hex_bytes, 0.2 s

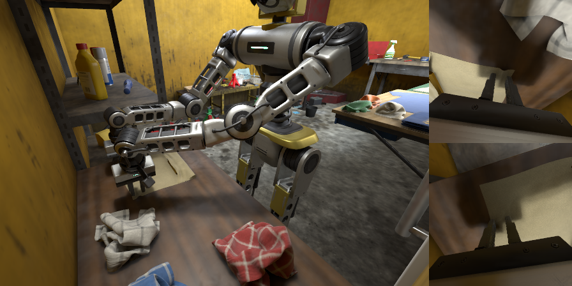R -340 436 646, -5 100 6, 87 1 49, 22. L -258 434 515, -17 95 26, -85 -1 -52, 22. Base. Camera 1269, -1 46 89, 100 2 0

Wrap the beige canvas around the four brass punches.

7F481780C8027FB7F4D447F87E48028047FD80FD4E800800800
